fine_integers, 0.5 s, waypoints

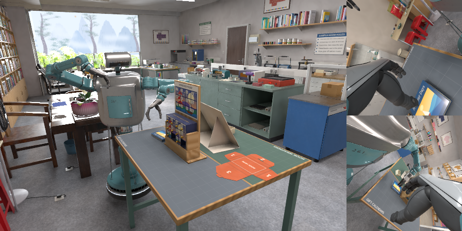R 371 -62 373, 32 12 -94, -35 94 0, 68, tips 15 5 125, 21 88 125, 4 88 126. L 372 298 133, 33 12 -94, -34 94 0, 72, tips 15 -4 125, 21 -90 126, 4 -91 125. Base. Camera 1892 385 628, -95 3 -30, 4 100 -3
37091,-6161,37276,-4937,27555,925,6829,1486,471,12466,2140,8784,12538,424,8816,12566,37232,29839,13294,-4781,27478,839,7191,1501,-352,12463,2110,-8996,12552,405,-9091,12542,0,0,0

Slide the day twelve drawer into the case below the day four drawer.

37096,-6150,37269,-4939,27479,842,6907,1499,435,12465,2137,8804,12537,419,8835,12568,37256,29865,13284,-4783,27475,823,7260,1509,-285,12461,2106,-9017,12550,373,-9165,12540,-7459,13056,332
